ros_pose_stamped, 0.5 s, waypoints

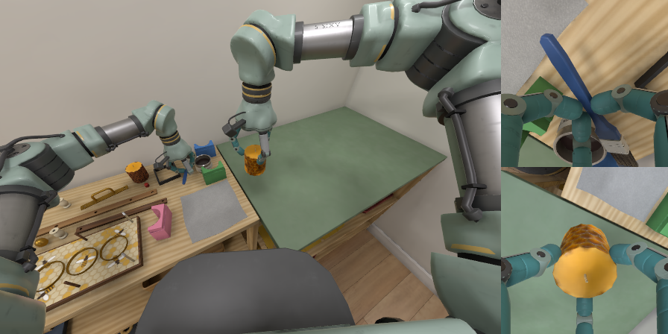R 457 -39 251, 0 0 -100, 94 33 1, 56, tips 0 -33 146, 29 18 146, -35 20 146. L 577 213 64, -2 -9 -100, -11 99 -9, 8, tips 0 15 131, 7 -7 131, -7 -7 131. Base. Head -4 45. Camera 108 -4 547, 70 -5 -71, -6 -100 0
right_pose: {position: {x: 0.4570, y: -0.0391, z: 0.2513}, orientation: {x: 0.579, y: 0.815, z: 0.003, w: 0.000}}
right_gripper: {position: 0.0563}
right_thumb: {thumb_x: 0.0000, thumb_y: -0.0334, thumb_z: 0.1461}
right_index: {index_x: 0.0295, index_y: 0.0180, index_z: 0.1462}
right_middle: {middle_x: -0.0351, middle_y: 0.0204, middle_z: 0.1463}
left_pose: {position: {x: 0.5766, y: 0.2130, z: 0.0637}, orientation: {x: 0.053, y: -0.997, z: 0.047, w: 0.010}}
left_gripper: {position: 0.0077}
left_thumb: {thumb_x: 0.0000, thumb_y: 0.0153, thumb_z: 0.1314}
left_index: {index_x: 0.0069, index_y: -0.0070, index_z: 0.1310}
left_middle: {middle_x: -0.0074, middle_y: -0.0074, middle_z: 0.1309}
base: {forward: 0.0000, left: 0.0000, turn_left: 0.000}
head: {pan: -0.065, tilt: 0.786}

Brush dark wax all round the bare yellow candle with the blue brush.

right_pose: {position: {x: 0.4570, y: -0.0391, z: 0.2518}, orientation: {x: 0.579, y: 0.815, z: 0.003, w: 0.000}}
right_gripper: {position: 0.0414}
right_thumb: {thumb_x: 0.0010, thumb_y: -0.0184, thumb_z: 0.1419}
right_index: {index_x: 0.0079, index_y: 0.0058, index_z: 0.1372}
right_middle: {middle_x: -0.0136, middle_y: 0.0100, middle_z: 0.1395}
left_pose: {position: {x: 0.5365, y: 0.1632, z: 0.1042}, orientation: {x: -0.328, y: -0.930, z: 0.165, w: -0.024}}
left_gripper: {position: 0.0000}
left_thumb: {thumb_x: 0.0000, thumb_y: 0.0059, thumb_z: 0.1263}
left_index: {index_x: -0.0020, index_y: 0.0013, index_z: 0.1225}
left_middle: {middle_x: 0.0013, middle_y: 0.0010, middle_z: 0.1224}
base: {forward: 0.0000, left: -0.0002, turn_left: -0.001}
